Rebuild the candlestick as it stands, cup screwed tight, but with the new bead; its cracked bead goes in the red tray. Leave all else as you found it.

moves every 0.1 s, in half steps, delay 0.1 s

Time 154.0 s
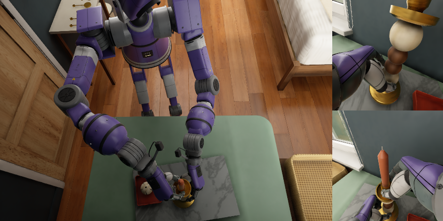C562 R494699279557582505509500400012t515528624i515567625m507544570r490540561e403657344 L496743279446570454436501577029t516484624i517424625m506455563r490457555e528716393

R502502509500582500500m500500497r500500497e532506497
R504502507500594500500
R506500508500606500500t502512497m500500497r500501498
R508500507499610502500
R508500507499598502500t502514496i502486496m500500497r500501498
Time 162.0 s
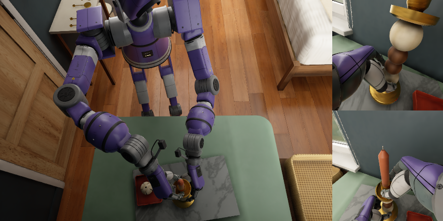C562 R494699279555583513521501402013t515527625i515569626m507543574r490541566e404658344 L496743279446570454436501577029t517484624i517424625m506455563r490457555e528716393

R502500492499458498500t500506498i501492498m500500499r500500499
Rt501512497i502487497m500500497r500500497
R500500500500512500500t501515496i502486496
R499500504500538500500m500500497r500500497
R498502506500554500500t502515496m500500497r500500497e472466502
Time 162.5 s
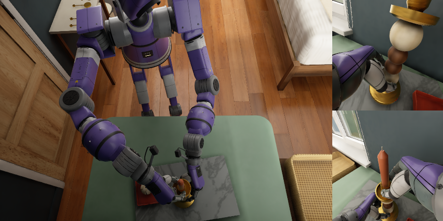C562 R494699278555582513523500403011t515528624i516566625m507543570r490541562e405659344 L496743279446570454436501577029t517484624i517424625m506455563r490457555e528717393

R500502508500558500500i502486496m500500497e485486502
R500502508500570500500m500500497r500500497e506504500
R502502507500584500500e534504497
R504500507500596500500m500500497r500501497
R506500508500606500500
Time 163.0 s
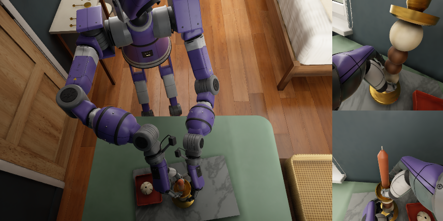C562 R494700279553582479463500407011t515529624i516567625m507543566r490541558e409658344 L496743279446570454436501577029t517484624i517424625m506455563r490457555e528717393

R508500507500608500500t501514496m500500497r499501498
R507500504499598502500
R507500504499584502500
R505500504499570502500t503510498i501490498m500501499r500501500
R503502503499544502500t501503499i500497499m500500501r501500500
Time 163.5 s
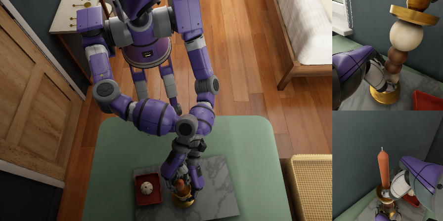C562 R495699279521582446406500465012t514528624i515567626m507544563r490543556e442658350 L496743279446570454436501577029t517484624i517424625m506455563r490457555e528717393

R500502500501510502500t501500500i500501500m500500501
R495502496502470501500t500499500i500501500r500499500
R492500493500440500500t500498500i500502500
R490502493500422500500t500498500i500502500
R492502493502404501500t500498500
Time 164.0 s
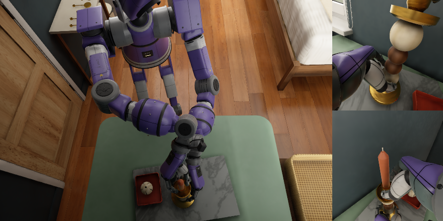C562 R495699279539582458428499431017t514524624i515570626m507544564r490542556e428657346 L496743279446570454436501577029t517484624i517424625m506455563r490457555e528717393

R493504494504392501500
R493502494502398499500t500499500
R496502493502406499500t500499500m500499503r500500503
R500500492501416498500t501506500i500495500m499500510r500499510e453498503
R501498490501426498500t501506500e478498504
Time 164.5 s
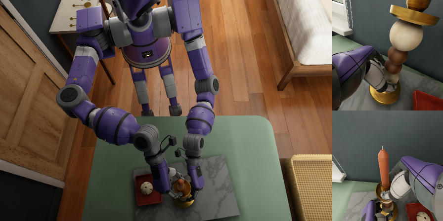C562 R494700279556583501501500400014t514526624i515569626m506543571r490540563e404658344 L496743279446570454436501577029t517484624i517424625m506455563r490457555e528717393

R499496489499434498500t501505500i500497500e498512501
R501498490501438498500t501501499i500497499
R502500492501452498500t501507498i501491498m500500499r500500499
R503500497499472498500t501513497i502487497m500500497r500500497
R500500500498504499500t501514497i502486497
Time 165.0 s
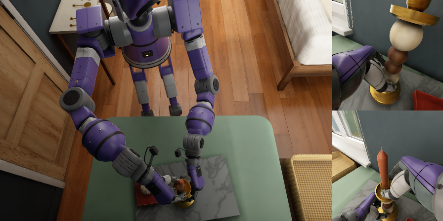C562 R494699278553582522539500408012t515528624i515566626m506544572r490541564e408662344 L496743279446570454436501577029t517484624i517424625m506455563r490457555e528716393

R499500504500532500500m500500497r500500497
R498502506500550500500t500514496i501486496m500500497r500500497
R500504508500556500500t501514496m500500497e483478501
R502504509500566500500i502485495m500500497r500500497e500504500
R502504507502580501500m500500497e526510497
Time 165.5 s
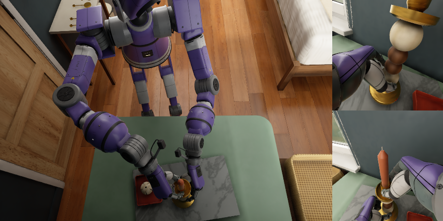C562 R494699279557582496492500400011t514529624i515567626m506544567r490541560e403658344 L496743279446570454436501577029t517484624i517424625m506455563r490457555e528716393

R504502507500592500500m500500497r500501497
R506502508500604500500
R508502507500612500500m500501498r500501498
R508500507499604502500
R509502505499588502500
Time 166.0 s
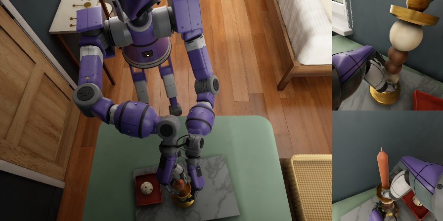C562 R495699279534582453419500442012t513528624i515566625m506545564r490542557e427658345 L496743279446570454436501577029t517484624i517424625m506455563r490457555e528716393

R508502502499576502500t503513497i502488497r500501499
R503502503499550502500t501505499i501495499
Rt500499500i500501500r500500501
R497502497502480501500r500499501
R493502496502448501500t500498500i500501500
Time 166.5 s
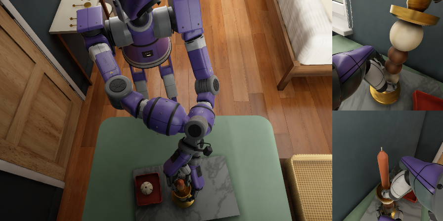C562 R495699279525582448410500457015t513526624i515568625m506545563r490542557e443659350 L496743279445570454436501577029t517484624i517424625m506455563r490457555e528716393

R489502495502428501500t500497500i500501500
R492502493502410501500t500497500i500502500
R492502491502394501500
R494502492502396499500
R496502493502406499500t501499500i500501500m500499505r500499504
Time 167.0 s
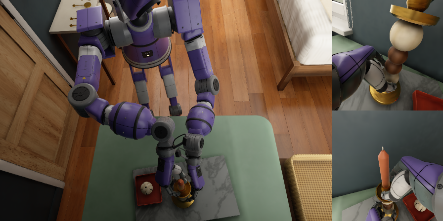C562 R494700279554582482469500405019t513523624i515570625m506545564r490542557e410657344 L496743279446570454436501577029t517484624i517424625m506455563r490457555e528716393

R498502493502414499500t502503500i500497500m500499511r500498509e443498504
R498500491501424498500t502505500i500495500r500499508
R499496489499434498500i500497500 Lt498473494i501525494
R501498490501438498500t501504500i500501500
R503498490501444498500t500499500i500498499
